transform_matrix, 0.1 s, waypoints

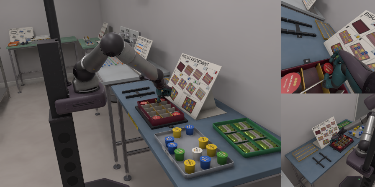R 476 -20 887, -3 15 -99, 71 70 9, 26, tips 15 19 106, 16 75 108, 6 44 64, -10 43 57, -22 41 52. Base. Camera -22 -1389 1460, 25 91 -34, 95 -29 -7
matrix: -0.704 0.710 -0.027 0.476 0.699 0.699 0.153 -0.020 0.127 0.088 -0.988 0.887; gripper: 0.026; thumb: 0.015 0.019 0.106; index: 0.016 0.075 0.108; middle: 0.006 0.044 0.064; ring: -0.010 0.043 0.057; little: -0.022 0.041 0.052
base: 0.000 0.000 0.000

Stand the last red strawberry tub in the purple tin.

matrix: -0.707 0.707 -0.018 0.470 0.697 0.701 0.151 -0.039 0.119 0.094 -0.988 0.917; gripper: 0.028; thumb: 0.016 0.017 0.107; middle: 0.006 0.043 0.068; ring: -0.010 0.042 0.059; little: -0.022 0.040 0.054
base: 0.000 0.000 -0.001
